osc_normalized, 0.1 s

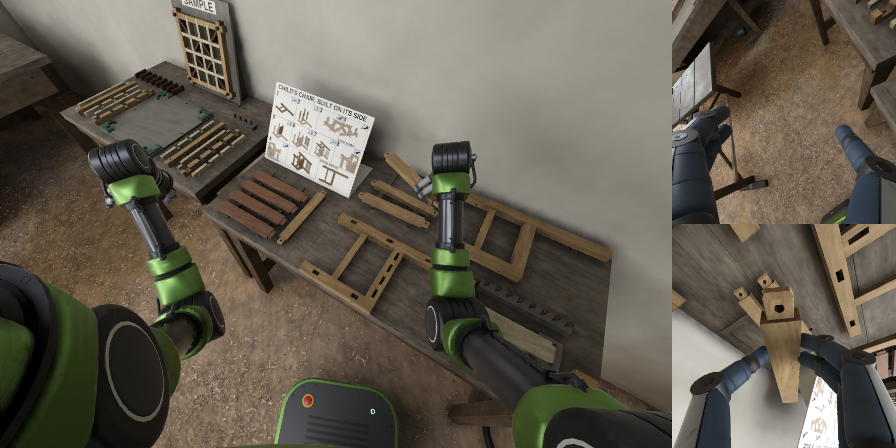R 702 -183 998, 27 21 -94, -61 79 0, 27, tips 0 -22 144, 12 22 146, -12 22 146. L 505 589 1054, 7 70 -71, 55 -62 -56, 116, tips 0 67 145, 12 -66 147, -12 -66 147. Base. Head 8 55. Camera 104 11 1630, 57 8 -82, 14 -99 0

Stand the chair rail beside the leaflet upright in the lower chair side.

[0.000, 0.000, 0.000, 0.000, 0.000, 0.000, 0.80, 0.000, 0.000, 0.000, 0.000, 0.000, 0.000, 0.000, 0.000, 0.000, 0.000, 0.000, 0.000, 0.000, 0.000, 0.000, -0.84, 0.000, 0.000, 0.000, 0.000, 0.000, 0.000, 0.000, 0.000, 0.000, -0.126, 0.060, -0.045, 0.000, 0.000]
